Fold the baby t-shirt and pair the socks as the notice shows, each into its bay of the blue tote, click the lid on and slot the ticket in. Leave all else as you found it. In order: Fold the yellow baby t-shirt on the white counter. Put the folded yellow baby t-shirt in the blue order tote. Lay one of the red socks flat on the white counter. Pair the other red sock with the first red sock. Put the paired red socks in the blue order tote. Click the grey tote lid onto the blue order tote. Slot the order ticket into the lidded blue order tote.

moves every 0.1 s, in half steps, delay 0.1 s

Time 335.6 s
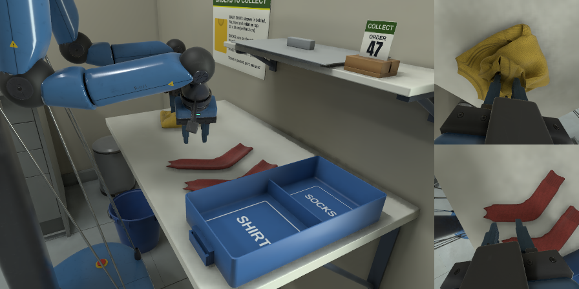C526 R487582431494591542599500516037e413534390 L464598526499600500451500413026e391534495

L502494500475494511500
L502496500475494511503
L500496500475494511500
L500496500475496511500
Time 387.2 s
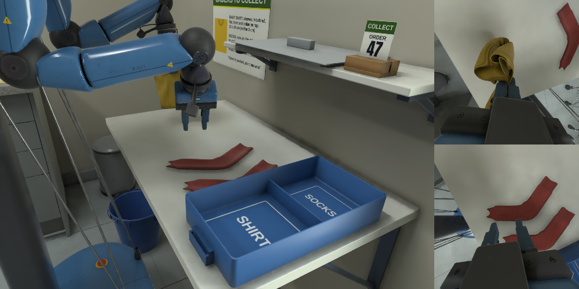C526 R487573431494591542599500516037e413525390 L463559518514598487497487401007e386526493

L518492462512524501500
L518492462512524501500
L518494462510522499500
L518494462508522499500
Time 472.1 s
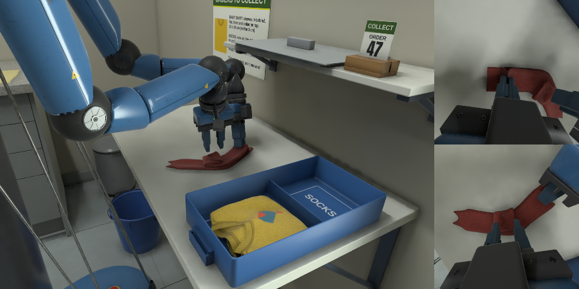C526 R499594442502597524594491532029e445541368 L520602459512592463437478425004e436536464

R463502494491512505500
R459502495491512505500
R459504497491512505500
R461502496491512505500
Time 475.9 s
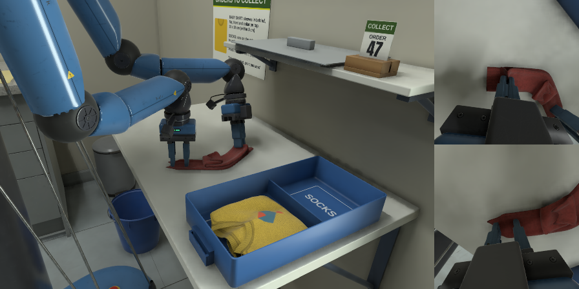C526 R475606439500600500600500502028e439542367 L520602459512592463437478425004e436536464

hold
hold
hold
R500504498500500500497
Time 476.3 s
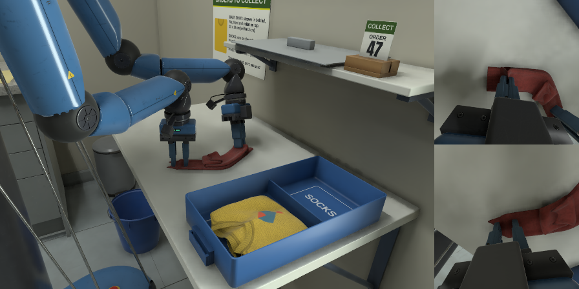C526 R475606439500600500600500502024e439542367 L520602459512592463437478425004e436536464

R502504500
R502504500500500500496
R504504500
R504506498500500500496
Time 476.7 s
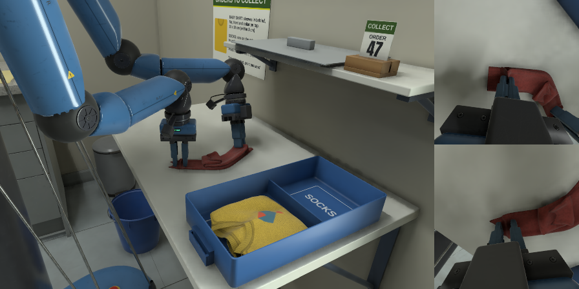C526 R476606439500600500600500502017e439542367 L520602459512592463437478425004e436536464

R506504499
R504504500500500502497
R504506500
R506506499500500500497
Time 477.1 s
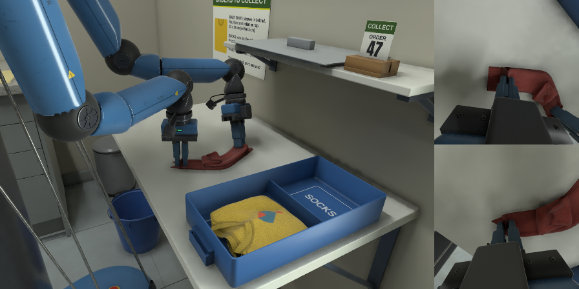C526 R476606439500600501600500502011e440541368 L520602459512592463437478425004e436536464

R506504499
R504504498500500500497
R506504499
hold
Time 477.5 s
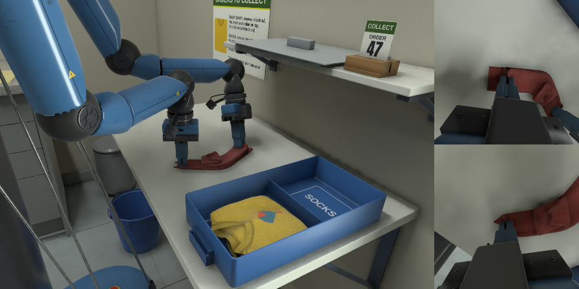C526 R477606439500600501600500502003e440541368 L520602459512592463437478425004e436536464

R504504500
hold
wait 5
R504498498
R506494497502500502500
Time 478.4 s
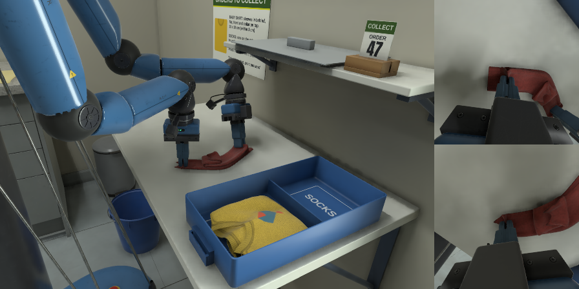C526 R478606439500600501600500502003e440541368 L520602459512592463437478425004e436536464

R506488499504498502500
R506484501504498502500
R506484501504498502500
R508484501504498502500
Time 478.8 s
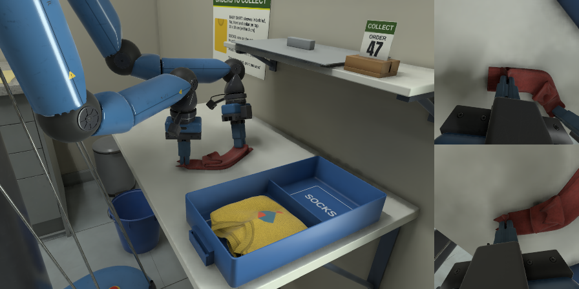C526 R479604439499600503600501503003e440542367 L520602459512592463437478425004e436536464

R510482499504498502500
R514480498506496501500
R518478500508492499500
R520476502510490499500
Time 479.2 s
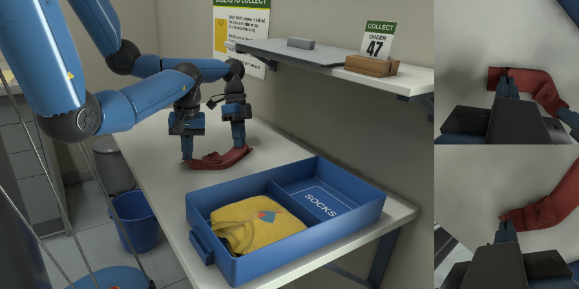C526 R481600439498600507600502505003e441542367 L520602459512592463437478425004e436536464

R522476501510488499500
R524478501510488499500
R526482501510488497500
R526488501510488497500
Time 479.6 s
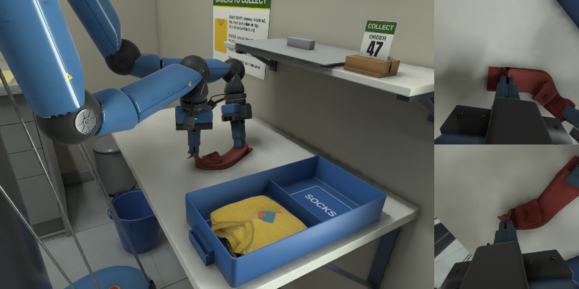C526 R486595439497599514599501513003e441542366 L520602459512592463437478425004e436536464

R525494503509488495500
R523498505507488495500
R523504503507488493500
R523506503507488493500
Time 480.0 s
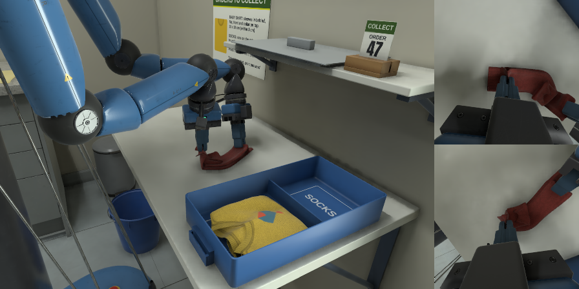C526 R492594439499598521597497523003e442542366 L520602459512592463437478425004e436536464

R519506504507488493500
R519506504507490493500
R517508504506492495500
R513508505504492496500
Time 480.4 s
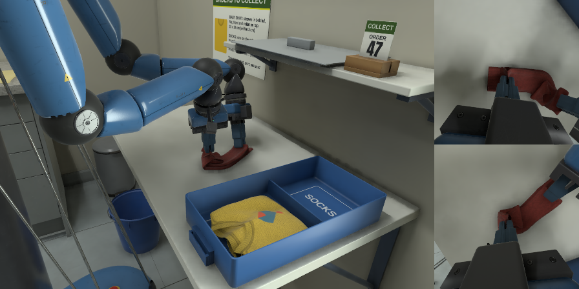C526 R496595440502597526595490531003e443542365 L520602459512592463437478425004e436536464

R513508505502494496500
R510510503502496496500
R510510503502496498500
R508510501502496498500
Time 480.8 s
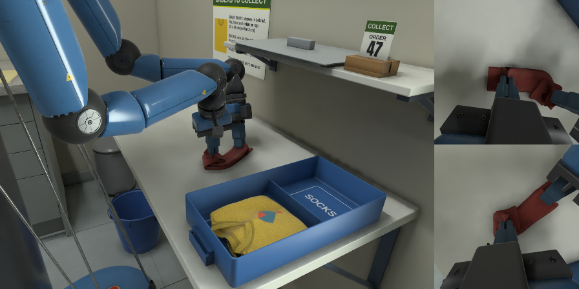C526 R499597441503596528593487535003e443541366 L520602459512592463437478425004e436536464

R506510501
R504510502500498498500
hold
hold
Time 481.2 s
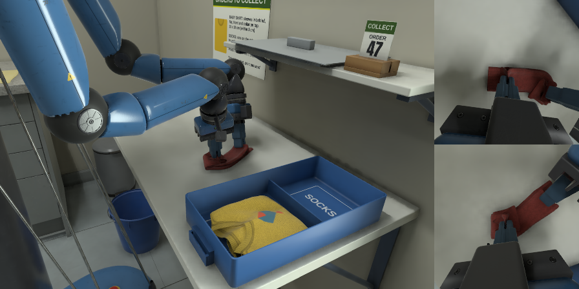C526 R501600441504596529592486537003e444541366 L520602459512592463437478425004e436536464

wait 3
R500500500
hold
hold
R502504502
R503508506
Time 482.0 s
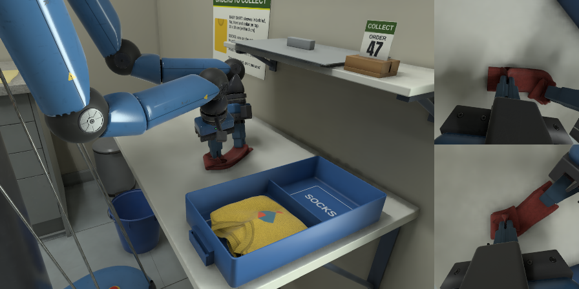C526 R501600442504596528592485537003e444541366 L520602459512592463437478425004e436536464

R503506506
R502504504498500500514
R500502500498500500507
hold
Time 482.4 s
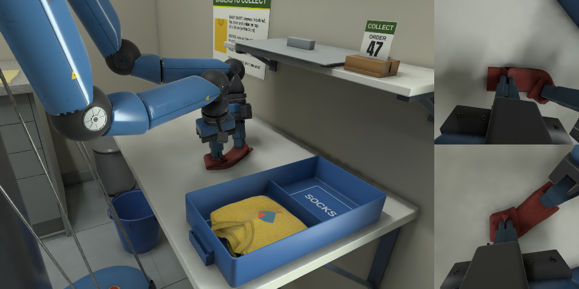C526 R502601443504596528592486537003e445541368 L520602459512592463437478425004e436536464

hold
hold
hold
hold
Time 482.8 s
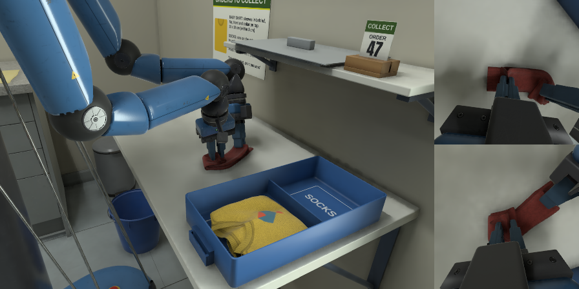C526 R501601442504596528592486537016e445541368 L520602459512592463437478425004e436536464

hold
R500500500500500500508
hold
hold
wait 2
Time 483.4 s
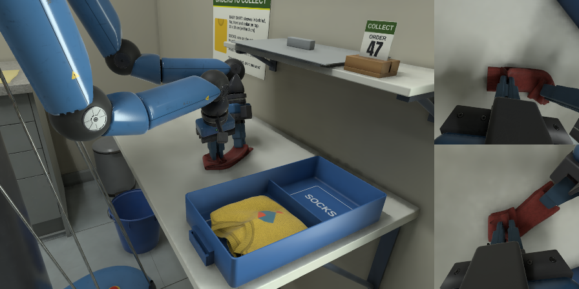C526 R501601442504596528592486537018e445541368 L520602459512592463437478425004e436536464

hold
R500498500500500500508
hold
R500498500
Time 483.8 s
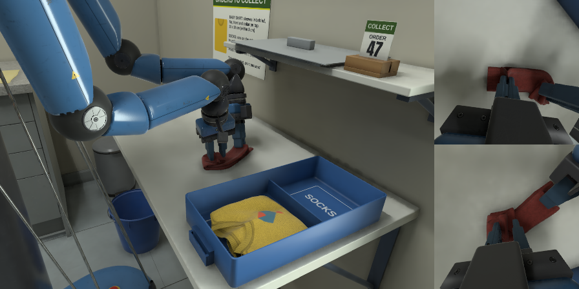C526 R502601442504596528592486537026e445541368 L520602459512592463437478425004e436536464

R500496500
R500492500
R500486500500502502500
R498482498498506504505
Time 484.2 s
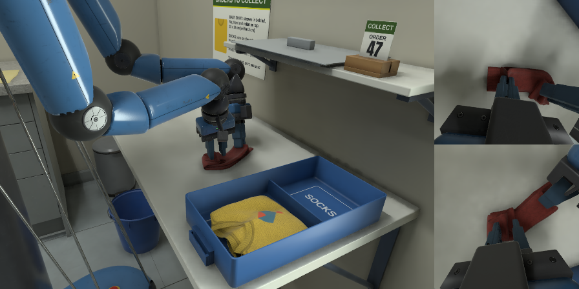C526 R502600442504596528592486537026e445541368 L520602459512592463437478425004e436536464

R497476494498506504500
R499472492498506504508
R499472490498508504500
R499474488498508504516
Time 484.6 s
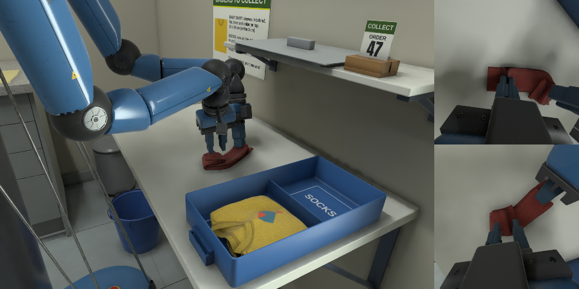C526 R501595441502596527594489532030e445541367 L520602459512592463437478425004e436536464

R500478484497512506500
R504480479495520511507
R507480471495522511500 L498496498502502498500
R508482465495522511508 L495492494504504498500
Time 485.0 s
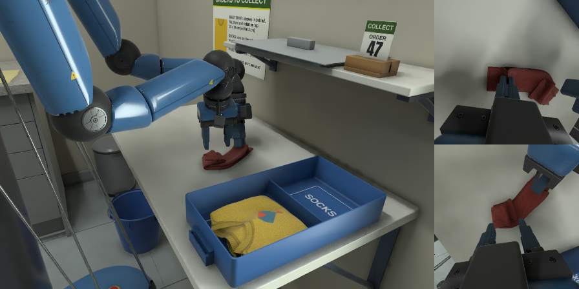C526 R502590437499597524598496521049e446541367 L520602459512592463437478425004e436536464

R509484459495522511500 L493486491506504499500
R509486459495520509508 L493482489506502497500
R508488461495520509500 L491480489506502497500
R506492463495522511506 L488482487506504497500
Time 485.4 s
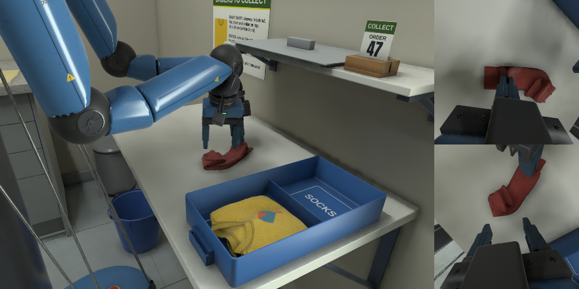C526 R504586428496598521600503505065e446541365 L519599457513593467435483426004e433537463

R506494467495520509500 L488482485506506499500
R507496469494516505506 L488482485506508499500
R507496469494516505500 L486482483506510499500
R507496471496518504507 L484482482506510497500
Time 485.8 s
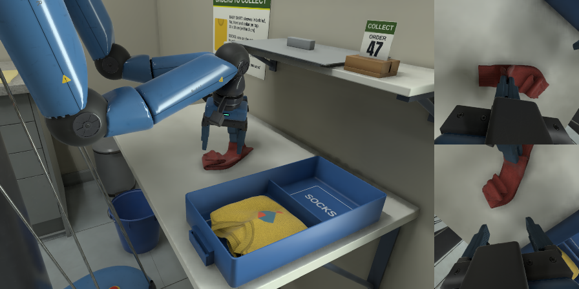C526 R505585421493598519599509491077e446541364 L516595454513595471431487428004e430538461

R505496473496516502500 L482482482508510497500
R503498475494516503506 L480484480508510499500
R502500482494516505500 L480488482506510499500
R501500490496516504500 L482492482506510499500
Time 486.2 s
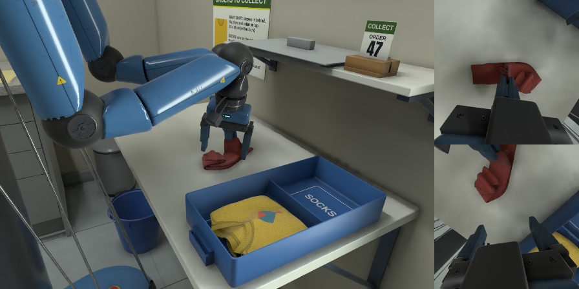C526 R506585415493598517597511478090e445542362 L512591450512596475426492433004e426540459

R502500496 L480496484506510499500
L480500486506510499500
L480504486506512501500
L480504486506512501500
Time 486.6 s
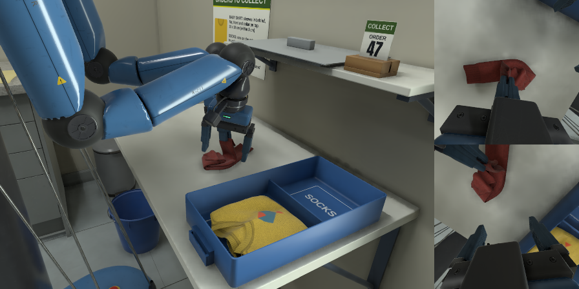C526 R506585415492598516595512472090e445542362 L508591447511597479421496439004e422541458

L482506486506512499500
L481506488506510499500
L481506488506510501500
L483508490506512501500
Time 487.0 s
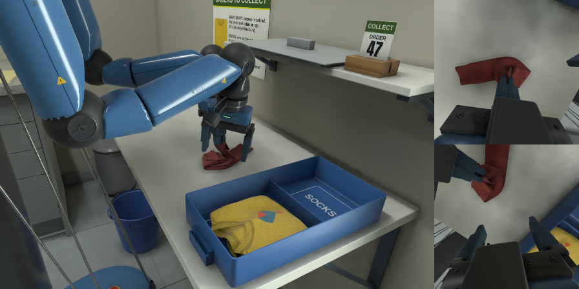C526 R506585415492598516595512472090e445542362 L503592444509598483416498445004e419541457

L485510490504510502500
L485510492504506502500
L485510494504506500500
L485512492502506500500
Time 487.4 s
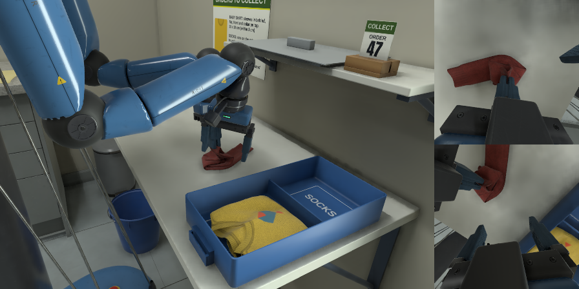C526 R506585415492598516595512472090e445542362 L500594442507599486413500451004e417542456

L487514491502506500500
L489512493502506500500
L494508497502504502500
hold
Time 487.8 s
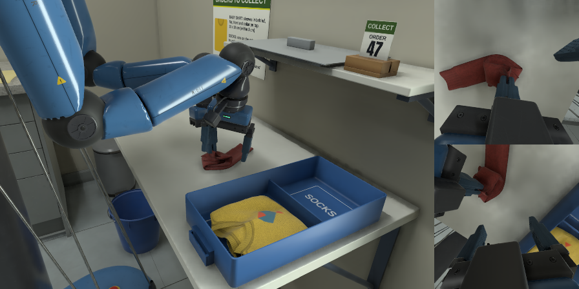C526 R506585415492598516595512472090e445542362 L497597440507599487411500455004e414542456

hold
hold
L498500502503500494500
L496500502509500489500
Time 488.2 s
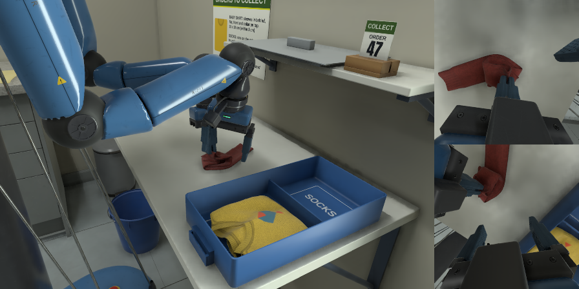C526 R506585415492598516595512472090e445542362 L497597440507599488411501455004e414542456

L496500502512500484500
L498498502514500482500
L498502502514500482500
L498502502514500482500
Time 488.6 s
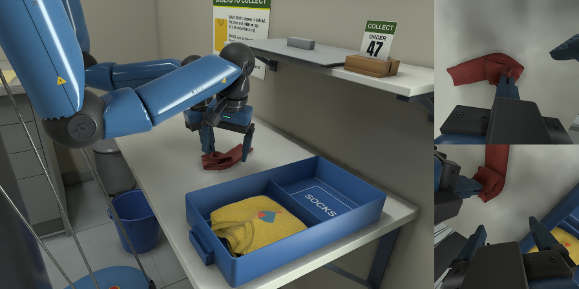C526 R506585415492598516595512472090e445542362 L497597441518598497412515455004e408543456

L498502502516500480500
L498504502518498478500
L498504502518498478500
L498504502516500480500
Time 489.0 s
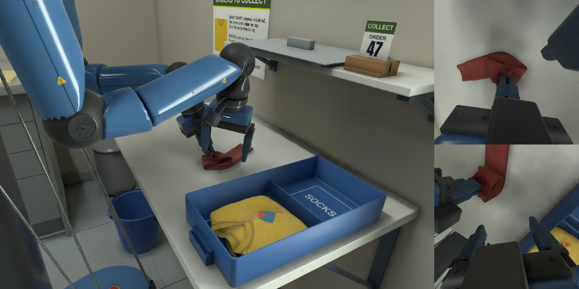C526 R506585415492598516595512472090e445542362 L496598442533594509416534458004e401543457

L500506502514500482500
L500508502512498484500
L500508502512498484500
L500508500511500487500
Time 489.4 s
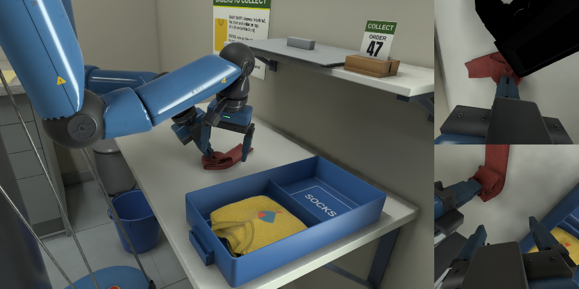C526 R506585415492598516595512472090e445542362 L496600442545587519422548461004e396543459

L500506500509500489500
L500506500507500489500
hold
L500502500502500498500
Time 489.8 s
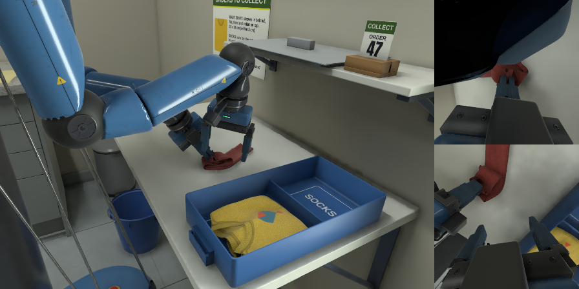C526 R506585415492598516595512472090e445542362 L496601442552582524426557464004e394542461

hold
hold
L502500502
L506500503
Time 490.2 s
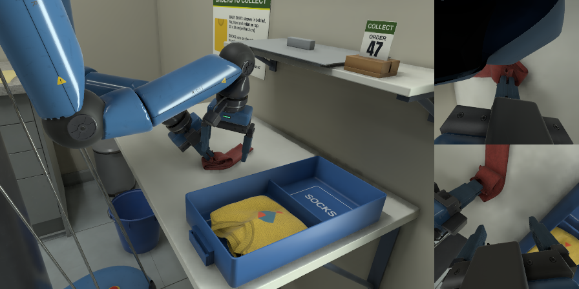C526 R506585415492598516595512472090e445542362 L496601442552582525426558465004e394542461

L509500505500498500500
L509500505
L508500503
L508500503
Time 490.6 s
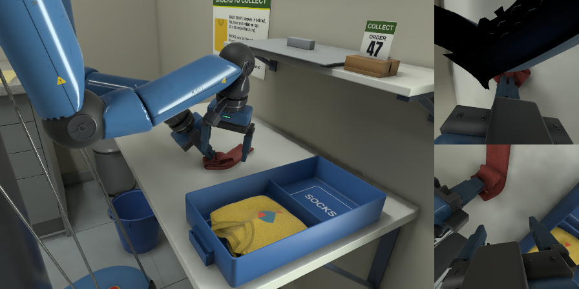C526 R506585415492598516595512472090e445542362 L498601443552582525427557464004e395543460

L509500505
L508500503
hold
hold
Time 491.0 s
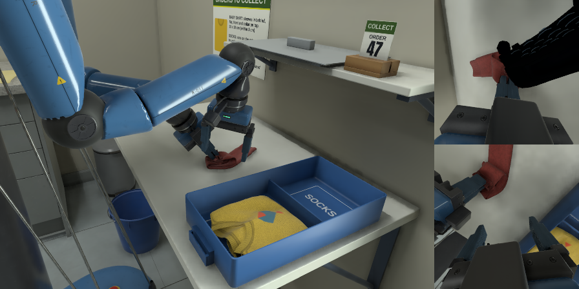C526 R506585415492598516595512472090e445542362 L500601444552582525427557464004e396543459

hold
R506500503500496498497 L500494500500500502500
R515500508500490498493 L500488500498500502500
R520502514502486496500 L500488500496500502500
R522504516502484496489 L498490502496502502500
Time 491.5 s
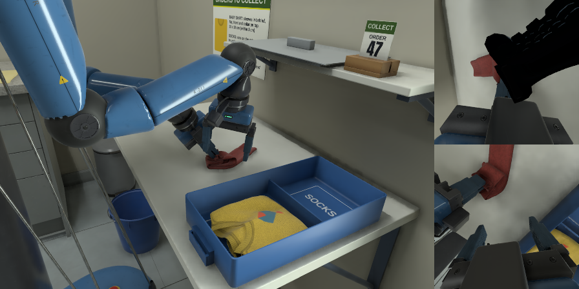C526 R508585415492598516596511476089e447541363 L500600443551582525426557464004e397543459

R522504516502484496500 L498490500496502502500
R524504517501482494495 L500490500498500502500
R522504518501480494500 L500492500498500502500
R520506520501480494494 L498494500496500502500
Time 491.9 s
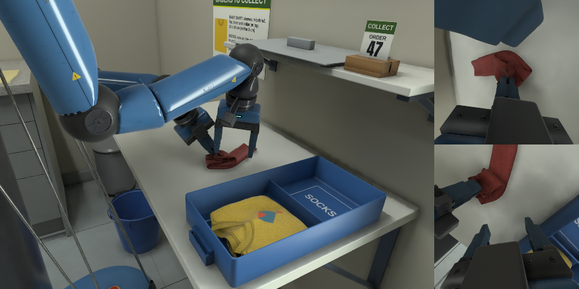C526 R513586419494599516599508488073e451540366 L500598444549584522425554463004e396543459

R521506522503480494500 L498496498
R521508524503478494494 L496498496498500502500
R521508526501478494500 L494498497
R517508524501478492494 L492498497
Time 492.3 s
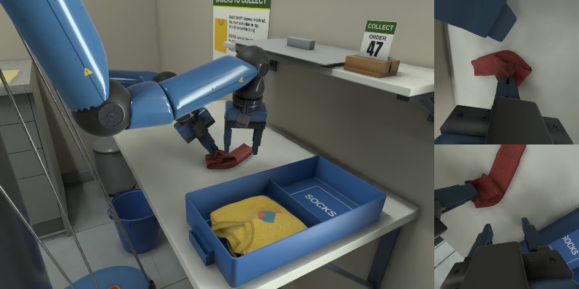C526 R518587424496599517600504505061e455539369 L499597443548585521424552462004e396543459

R515508528501474492500 L491498495498502500500
R514510531499472492494 L489498495
R510510537499472490500 L489498495498500500500
R505514542497470490493 L489498495
